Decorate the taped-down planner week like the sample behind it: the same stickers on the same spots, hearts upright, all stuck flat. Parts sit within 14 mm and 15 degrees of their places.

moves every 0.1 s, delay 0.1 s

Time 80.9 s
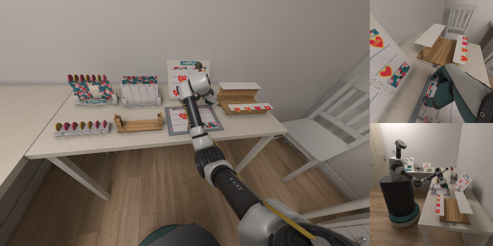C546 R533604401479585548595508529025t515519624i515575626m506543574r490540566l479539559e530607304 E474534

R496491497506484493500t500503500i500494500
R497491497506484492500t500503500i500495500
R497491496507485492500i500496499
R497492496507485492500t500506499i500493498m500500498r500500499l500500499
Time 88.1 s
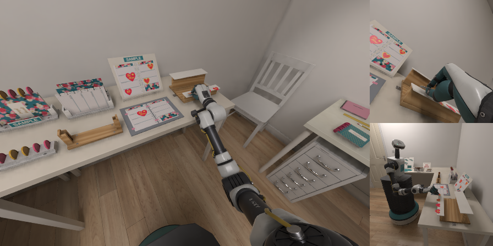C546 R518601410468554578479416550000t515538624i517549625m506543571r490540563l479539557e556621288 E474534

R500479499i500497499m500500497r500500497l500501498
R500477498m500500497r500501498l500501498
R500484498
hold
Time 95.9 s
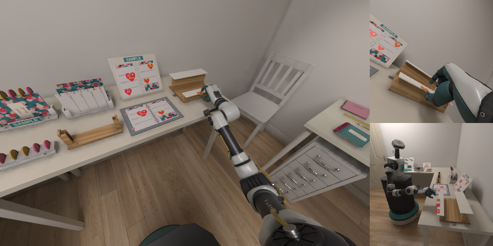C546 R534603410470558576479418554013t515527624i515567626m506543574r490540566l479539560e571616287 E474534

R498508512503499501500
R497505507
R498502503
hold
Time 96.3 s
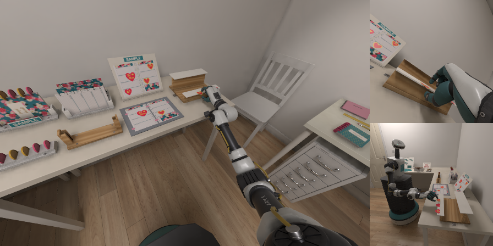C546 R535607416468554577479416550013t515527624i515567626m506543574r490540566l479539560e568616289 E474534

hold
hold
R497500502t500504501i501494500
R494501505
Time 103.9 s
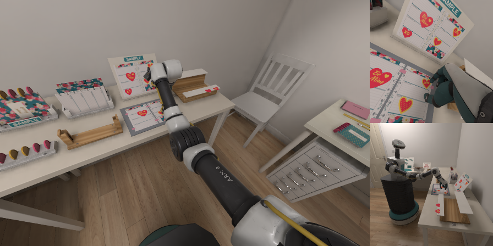C546 R476610401502600495462505592019t515523624i515570626m506543574r490540566l479539560e505586309 E474534

R468513498498500499500
R470514498
R478514497
R487510496500500500500
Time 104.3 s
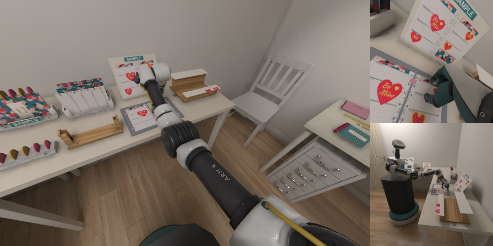C546 R464616401503600493462507592019t515523624i515570626m506543574r490540566l479539560e500579308 E474534

R493506495
R494502495
R493501494
R493501493
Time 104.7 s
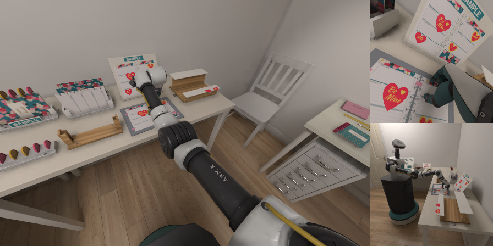C546 R461618400503600493462507592018t515523624i515570626m506543574r490540566l479539560e498579308 E474534

R494500494
R497499495i501500500
R499494497
R502488497i501499499
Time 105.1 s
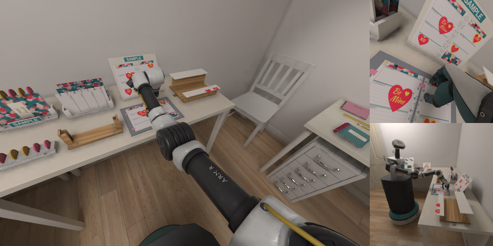C546 R459618399503600493462508592019t515523624i515570626m506543574r490540566l479539560e497580307 E474534

R507476497
R511471497i499500500
R507478498
R502491498
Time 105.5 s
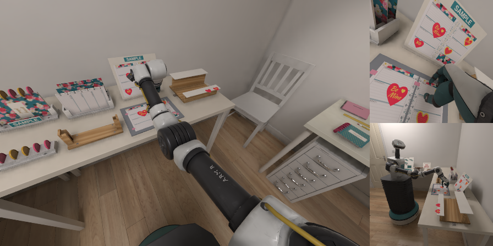C546 R462609399502600493462507592018t515523624i515570625m506544574r490540566l479539560e498579308 E474534

hold
hold
R508490500501499502500t500501500i500499500
R518483502501498505500t501505499i501495499m500500499r500500499l500500499
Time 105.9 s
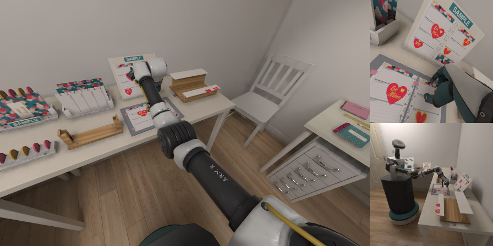C546 R463608398502600493461507592018t515523624i515570625m506544574r490540566l479539560e499580308 E474534

R531483505502496509500t500503500i500497500m500500501r499500500
R539487506504495511500t500504499i500496499m499500500
R547489508507495513500t500499500i500501500m500500501
R550490508509495514500t500503499i500497499m500500499r500500499
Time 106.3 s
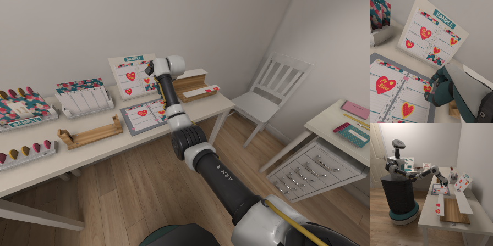C546 R479602402487599499455494589012t515528624i515566625m506543574r490540566l479539559e512589311 E474534

R552492508510496513500t500498501i500502501m501500500r501500500
R553493508512497512500t500502500i500498500m500500499
R553494508514499512500t501507499i501493499m500500497r500501498l500500498
R551495508514500511500t500499500i499500500m500500501r499500500l500500501
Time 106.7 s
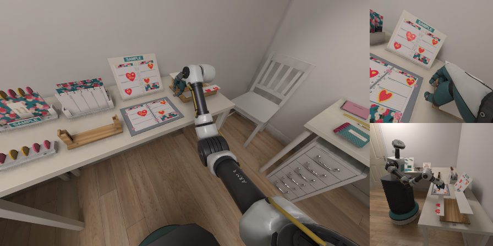C546 R500599406469594516455471584009t515530624i516564625m506543573r490540565l479539559e537600310 E474534

R551496507515501509500m500500502l500500501
R550496507516502508500t499496501i499504501
R551498508516503507500r500500501
R551498509517504506500
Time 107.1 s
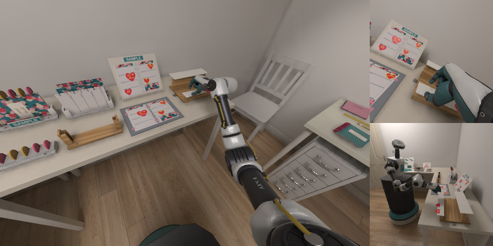C546 R522598411459583537462447576013t515527624i515567626m507543574r490540566l478539559e562604303 E474534

R550499510516505504500
R549500511516505503500
R548501513515506503500
R547502515515507502500
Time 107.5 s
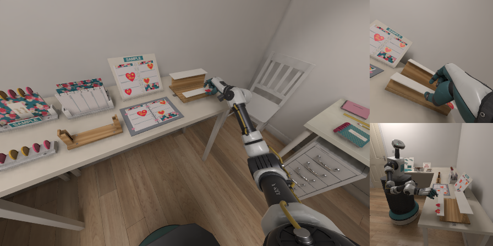C546 R543598417459570558470429564013t515527624i515567626m507543574r490540566l478539560e579602296 E474534

R541504516513507501500
R536506516511507501500
R527507516508507500500
R520508516506506500500
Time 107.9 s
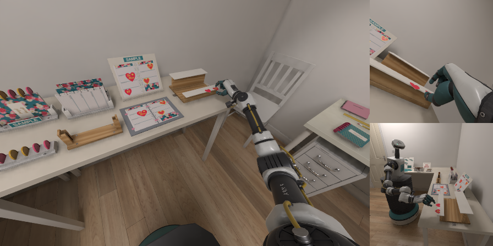C546 R559601425465559573477419554013t515527624i515567626m507543574r490540566l478539560e582598297 E474534

R511509515505504500500
R505509514504502500500
R500508510
R498504506501499500500
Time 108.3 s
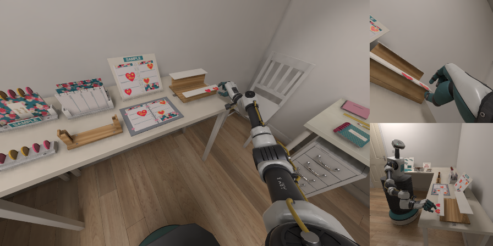C546 R563606432467555577479416551013t515527624i515567626m507543574r490540566l478539560e576594303 E474534

R497501502
hold
hold
hold
hold
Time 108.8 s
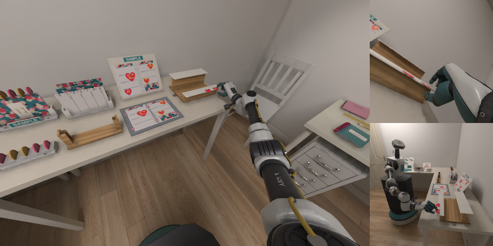C546 R563607433467555577479416550013t515527624i515567626m507543574r490540566l478539560e574592305 E474534

hold
R499496496
hold
R499496497
hold
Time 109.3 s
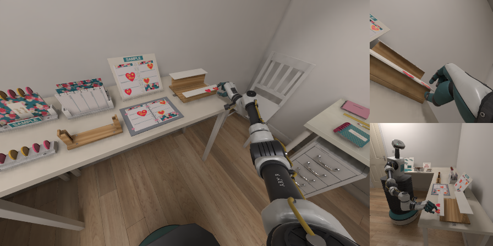C546 R563607433467555577479416550013t515527624i515567626m507543574r490540566l478539560e575592305 E474534

hold
R497499502t500506500i500494500
R495500505
R495497503t500505500i501494500
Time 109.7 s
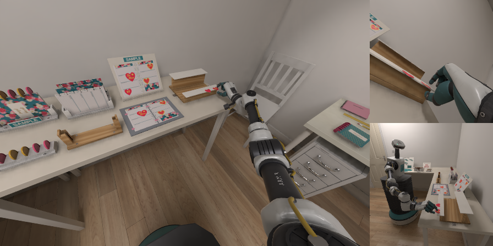C546 R562607434467554577479416550007t515531625i515563626m507543574r490540566l478539560e572590307 E474534

R497494499t500505500i501494500
R499492497t500504500i501494500
R500491496t500505500i500494500
R499489497t500499500i500494500
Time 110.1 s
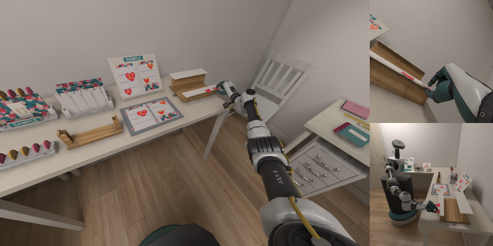C546 R561605435467555577479416550000t515536625i516556626m506543574r490540566l478539560e572590307 E474534

R498489498t500503499i500496499
R497490499t500507498i501493498m500500497r500500498l501500498
R498492499t501508498i501495498r500500497l501500497
R498493499m500500497
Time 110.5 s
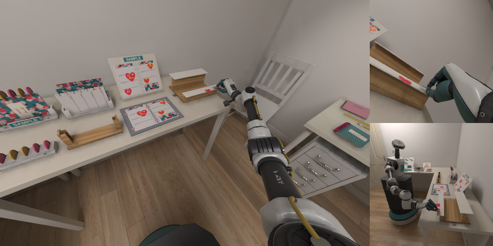C546 R561603435467555577479416550000t515539624i517551625m506543573r490540565l479539558e572590307 E474534

R498492498t501504499i501495498m500500497r500500497l500500497
R498488497m500500497r500500497
R499484497m500500497l500501498
R500478497t500504499m500500497r500501498
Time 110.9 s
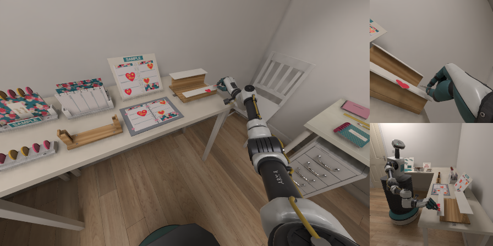C546 R561600435467555577479416550000t515539624i517551625m506543569r490540561l479539555e572590307 E474534

R500476497
R499483497
Rm500501499r500501499l500500499
R499497498
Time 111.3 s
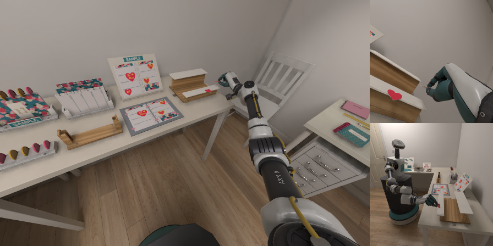C546 R561593435467555577479416550000t515539624i517551625m507544566r490541560l478540554e573590307 E474534

R499497498501500500500
hold
hold
B499501501
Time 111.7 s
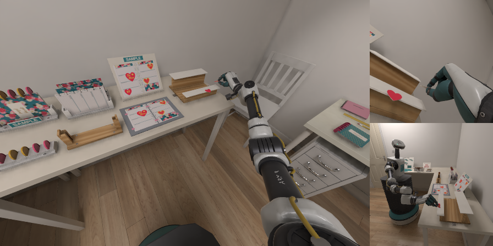C546 R561593435467554577479416550000t515539624i517551625m507544566r490541559l478540553e573590307 E474534

B495508507
B486520517
B478531528
B472538534
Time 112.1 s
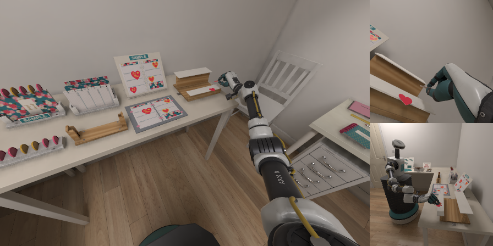C547 R560593434466554577479416550000t515539624i517551625m507544566r490541559l478540553e572590305 E474534

B471540535
R500499496 B476534529
B485522520
hold
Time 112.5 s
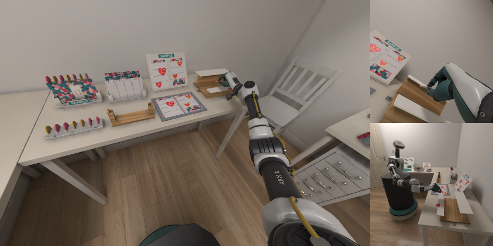C546 R562592436467554577478416549000t515539624i517551625m507544566r490541559l478540553e575590309 E474534

hold
R502500502
hold
hold
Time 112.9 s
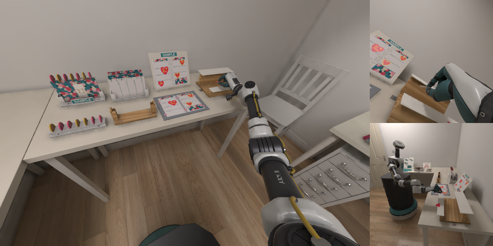C546 R561594435467554577479416550000t515539624i517551625m507544566r490541559l478540553e573590306 E474534

hold
hold
hold
hold
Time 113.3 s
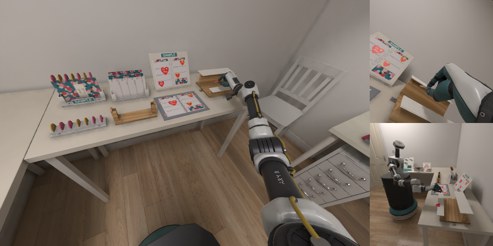C546 R561593435467554577479416550000t515539624i517551625m507544566r490541559l478540553e573590307 E474534

hold
R498496496
R492490493499497498500
R485485488497494496500
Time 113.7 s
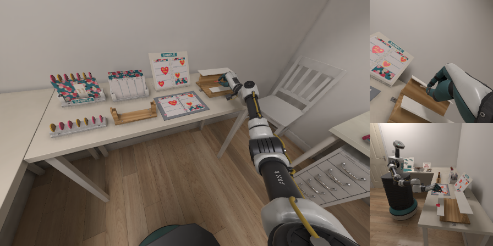C546 R560592434466555576477416550000t515539624i517551625m507544566r490541559l478540553e574590307 E474534

R476487481494492493500
R468492476493490491500
R461497473492490491500
R457500471492491491500t501505499i500496499
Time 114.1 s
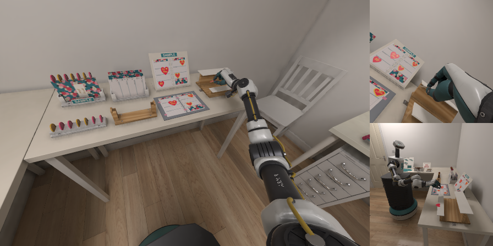C546 R549589427463564567463424553000t515539624i517551625m507544566r490541559l478540553e574593305 E474534

R455502469492494491500
R455504469493497492500
R455505469494499493500
R456506470495502494500
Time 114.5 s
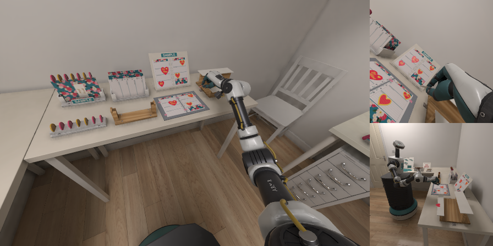C546 R528592413469577556450436558000t515540624i517552626m507544566r490541559l478540553e569604301 E474534

R456508470495505496500
R457509470496507498500
R458510470497510500500
R458512470497512501500
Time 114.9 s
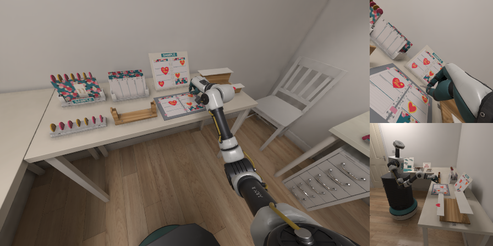C546 R510597400477581554454442567000t515540624i517552626m507544566r490541559l478540553e551616295 E474534

R462514473497513502500
R466516475498513503500
R472518479498512503500
R477518483499511503500
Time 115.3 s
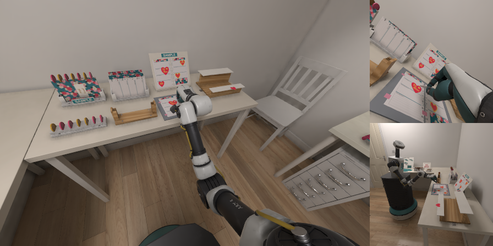C546 R496604390483582555470443577000t515540624i517552626m507544566r490541559l478540553e528625283 E474534

R483518488500508502500
R489517492500505501500
R494515495500503501500
R497510497
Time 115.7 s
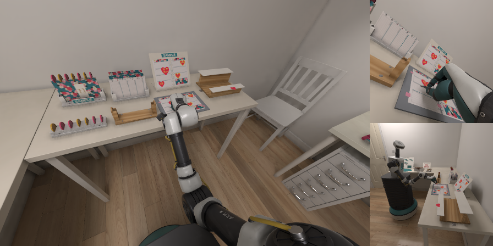C546 R491612387486582556479442579000t515540624i517552626m507544566r490541559l478540553e519628275 E474534

R499505498
hold
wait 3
R500498500
R500498501
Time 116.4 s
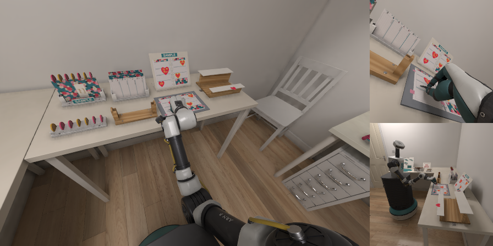C546 R490614387486582556479442579000t515540624i517552626m507544566r490541559l478540553e519628274 E474534

hold
hold
hold
R499498502493500498500t500502499i500497499
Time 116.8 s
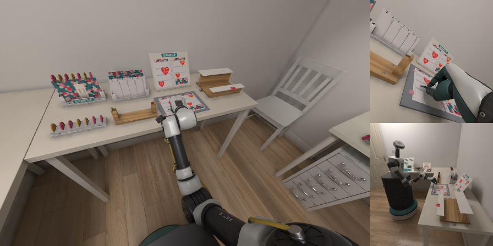C546 R491614387486582556479442579000t515540624i517552626m507544566r490541559l478540553e519628275 E474534

R498498504487500497500t500501500i500499500
R498499503484500496500t500498500i500502500
R499503500484500495500t500496500i499504500
R500503499484500495500t500494500i499508499m500500502r500500502l500500501
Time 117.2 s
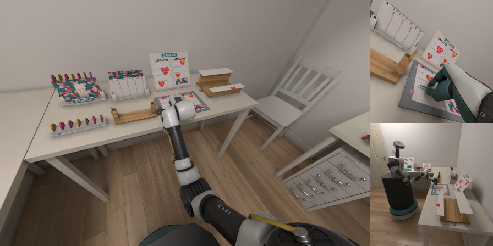C546 R490616388491592537477462589000t515537625i517551626m507544566r490541559l478540553e517622283 E474534

R500503498484500496500t501494500i499512499m500499505r500500503l500500502
R500502497484500496500t500496500i499508499m500500506r500500503
R500501497483500495500t500499500i500503500m500500505r500500503l500500502
R500501498483500495500
